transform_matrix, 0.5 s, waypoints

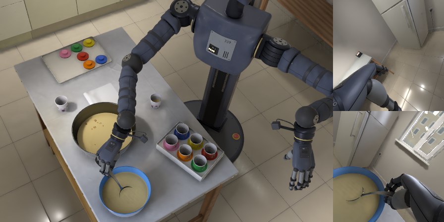R 791 -139 133, 27 5 -96, 96 -6 26, 5, tips 15 42 124, 24 66 125, 7 57 125, -10 41 61, -21 41 55. L 540 472 337, 0 0 -100, -85 -52 0, 96, tips 15 12 123, 21 -106 124, 4 -106 125, -13 -107 122, -28 -104 102. Base. Camera 1346 322 1522, -54 -24 -80, -49 87 8
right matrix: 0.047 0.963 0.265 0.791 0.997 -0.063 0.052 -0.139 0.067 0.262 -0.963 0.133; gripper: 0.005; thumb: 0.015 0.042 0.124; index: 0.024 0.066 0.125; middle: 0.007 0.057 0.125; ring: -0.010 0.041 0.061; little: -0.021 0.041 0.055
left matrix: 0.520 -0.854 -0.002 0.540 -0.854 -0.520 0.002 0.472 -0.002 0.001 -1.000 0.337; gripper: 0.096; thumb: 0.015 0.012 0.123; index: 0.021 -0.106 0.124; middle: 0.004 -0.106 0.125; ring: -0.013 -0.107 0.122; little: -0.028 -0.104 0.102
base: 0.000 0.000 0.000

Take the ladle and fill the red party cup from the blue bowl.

right matrix: 0.046 0.958 0.283 0.789 0.981 -0.097 0.168 -0.148 0.188 0.269 -0.944 0.143; gripper: 0.000; thumb: 0.016 0.045 0.123; index: 0.024 0.063 0.125; middle: 0.007 0.057 0.124
left matrix: 0.513 -0.858 0.003 0.539 -0.858 -0.513 -0.002 0.471 0.003 -0.002 -1.000 0.337
base: 0.000 0.000 0.001
